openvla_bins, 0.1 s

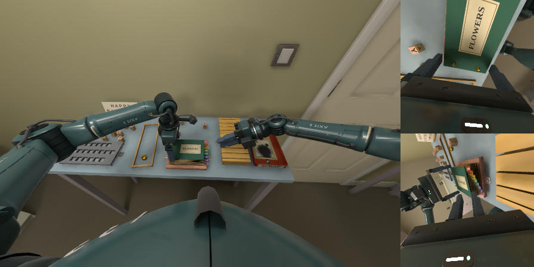R 88 37 542, -87 33 37, 49 63 60, 20. L -109 55 570, 0 70 72, -3 72 -70, 110. Base. Head 3 46. Camera 1371, 0 -70 -72

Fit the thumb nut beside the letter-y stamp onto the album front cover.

128 128 128 128 128 128 47 127 125 127 128 128 128 162 128 128 128 128 128
